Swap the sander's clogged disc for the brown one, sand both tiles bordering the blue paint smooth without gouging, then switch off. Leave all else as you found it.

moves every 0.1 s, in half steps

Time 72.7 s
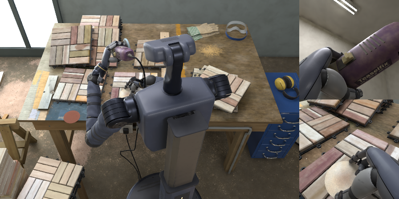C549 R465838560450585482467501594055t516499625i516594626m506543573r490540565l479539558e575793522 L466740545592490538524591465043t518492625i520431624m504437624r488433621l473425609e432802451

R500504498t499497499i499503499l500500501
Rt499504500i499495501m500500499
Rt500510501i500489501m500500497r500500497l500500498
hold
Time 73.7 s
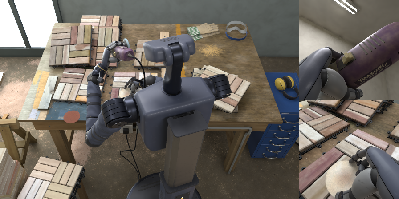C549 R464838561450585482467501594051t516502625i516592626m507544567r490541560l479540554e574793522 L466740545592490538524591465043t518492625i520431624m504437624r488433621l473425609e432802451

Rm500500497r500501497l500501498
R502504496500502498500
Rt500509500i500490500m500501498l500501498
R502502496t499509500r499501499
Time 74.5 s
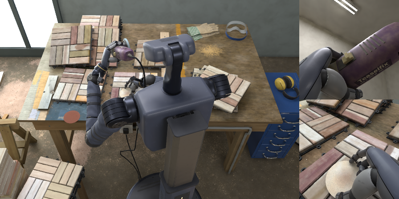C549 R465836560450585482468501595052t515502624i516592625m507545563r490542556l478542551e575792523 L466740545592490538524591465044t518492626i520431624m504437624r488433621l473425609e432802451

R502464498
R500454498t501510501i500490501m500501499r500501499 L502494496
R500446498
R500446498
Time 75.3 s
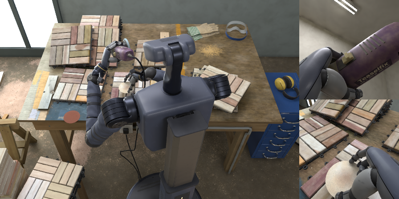C549 R465822560450585482468501595052t516502625i516591625m506545563r490543556l478542551e576789526 L466740545592490538524591465043t518492625i520431624m504437624r488433621l473425609e432802451

hold
hold
R521488507
R547476514e543482513
R570464520
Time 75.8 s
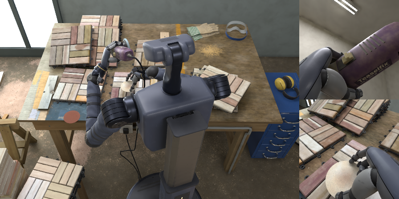C549 R469820562451585482468501595052t516502625i516591625m506545563r490543556l478542551e580787527 L466740545592490538524591465043t518492625i520431624m504437624r488433621l473425609e432802451

R584458526
R591454529
R591454529
R594460525500502500500e583458500
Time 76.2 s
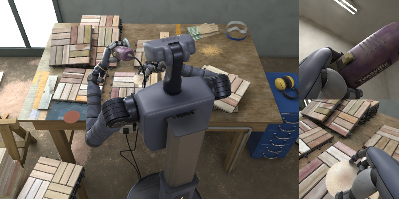C549 R489811569450585482468501595052t516502625i516591625m506545563r490543556l478542551e597780529 L466740545592490538524591465043t518492625i520431624m504437624r488433621l473425609e432802451

R596468521500506500500e584460490
R601476518500512500500e583466478
R603484512500518502500e582466469
R604492506500522502500e581468461
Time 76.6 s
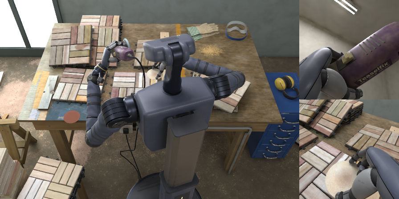C549 R510805574449585487477501597052t516502625i516591625m506545563r490543556l478542551e616772525 L466740545592490538524591465043t518492625i520431624m504437624r488433621l473425609e432803451

R606498504500524500500
R604502504500524500500
R604502504500524500500
R604502504500524500500
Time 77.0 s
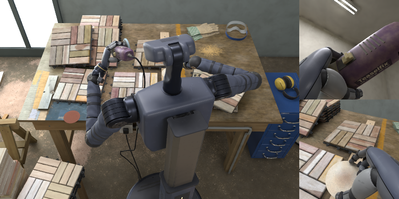C549 R534806575447585497495501600052t516502625i516591625m506545563r490543556l478542551e632764514 L466740545592490538524591465043t518492625i520431624m504437624r488433621l473425609e432803451

R606502504500526500500
R604502502500526500500
R604502502500524500500
R604502504500524500500
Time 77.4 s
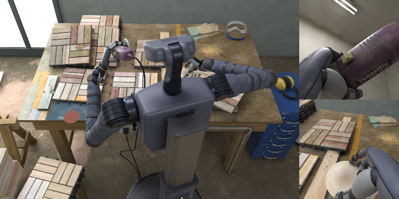C549 R557806577447585507515501599052t516502625i516591625m506545563r490543556l478542551e644749504 L466740545592490538524591465043t518492625i520431624m504437624r488433621l473425609e432803451

R604500504502526500500
R604500504502526500500
R604502504500526500500
R604506504500526500500 Lt503474499
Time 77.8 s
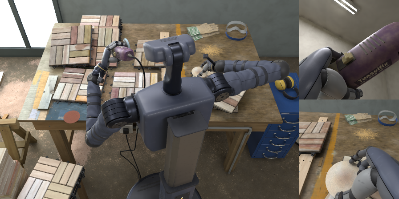C549 R580807579450584518534500594052t516502625i516591625m506545563r490543556l478542551e649729499 L466740545592490538524591465043t518492625i520431624m504437624r488433621l473425609e432803451

R600512504500524500500
R584532502500520500500
R564552501500516500500
R534556500500510500500
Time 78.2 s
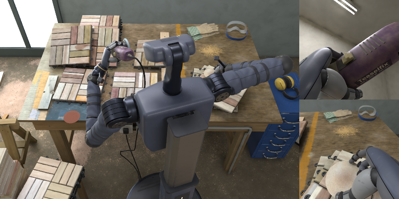C549 R598814581453584525547500588052t516502625i516591625m506545563r490543556l478542551e649724498 L466740545592490538524591465044t518492625i520431624m504437624r488433621l473425609e432803451

R512550497
R502534496
R500518498t500507500i500493500
R500508498t500502500i500498500
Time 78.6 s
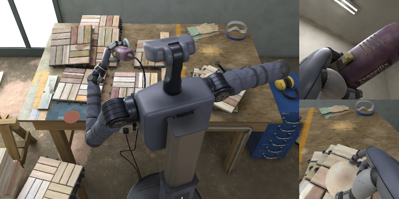C549 R600822581453584526549500587052t516501625i516591625m506545563r490543556l478542551e649731499 L466740545592490538524591465044t518492625i520431624m504437624r488433621l473425609e432803451

Rt499499500i500501500
Rt499498500i500503500
Rt499496500i500504500 Lt505473498
Rt499494500i500505500
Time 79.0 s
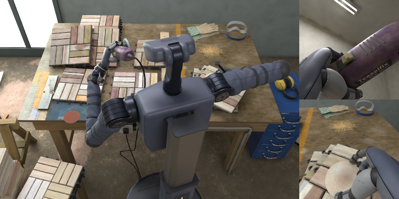C549 R600822581453584526549500587056t517499625i516595625m506545563r490543556l478542551e649731499 L466740545592490538524591465043t518492625i520431624m504437624r488433621l473425609e432803451

Ri500504500
Rt498496500i500503500
Rt498497500i500502500
hold
Rt497499500
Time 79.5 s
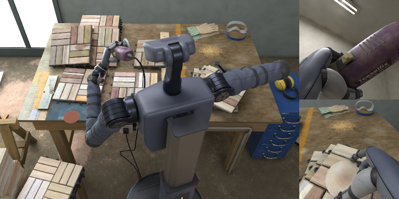C549 R600822581453584526549500587063t516494625i516599625m506545563r490543556l478542551e649731499 L466740545592490538524591465043t518491625i520431624m504437624r488433621l473425609e432803451

Ri499498501m500498512r500497510l501497509
Rt498506501i499492501m500498510r500498509l501498508
R500496498t499507501i499491501m500499505r500499505l500499504
R500476496m500500497r500501498l500501498
